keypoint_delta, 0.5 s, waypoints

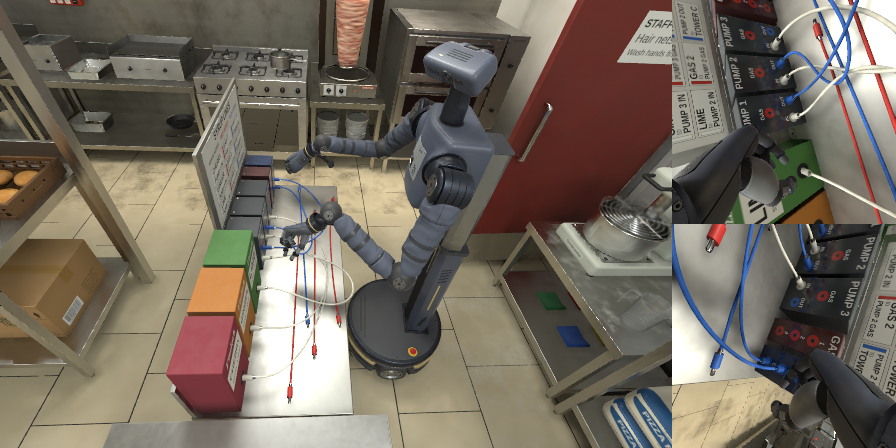R -160 862 1256, -46 63 63, -60 30 -74, 10, tips 15 29 124, 15 64 126, 7 43 73, -10 41 66, -22 39 59. L -112 845 705, -38 69 -62, 70 -22 -68, 9, tips 15 -30 124, 15 -64 126, 7 -44 74, -10 -40 66, -22 -39 59. Base. Camera 1002, 4 70 72, 100 -6 0

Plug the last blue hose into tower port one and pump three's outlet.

R495516500536505509530496526t500501500i500500500m500500500r500500499l500500500 L502511435563499485559497463t500500500i500499500m500500500r500500500l500500500 B500500500
